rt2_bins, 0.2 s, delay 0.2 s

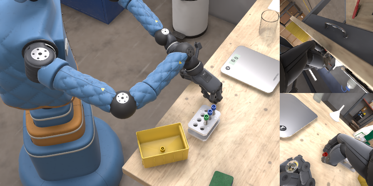R 655 -342 17, 0 0 -100, 70 -72 0, 17, tips 17 29 123, 25 62 125, 6 64 124, -13 40 66. L 659 -237 30, 88 -48 -3, 46 82 33, 0, tips 27 -50 119, 25 -60 123, 6 -32 82, -13 -48 117. Camera 314 -1375 1409, 5 62 -78, 98 -17 -7

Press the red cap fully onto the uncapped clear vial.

0 128 128 128 128 128 128 229 128 125 128 129 131 128 128 126 128 128 128 128 128 128 128 128 128 128 254 128 128 128 128 128 128 128 128 128 128 128 128
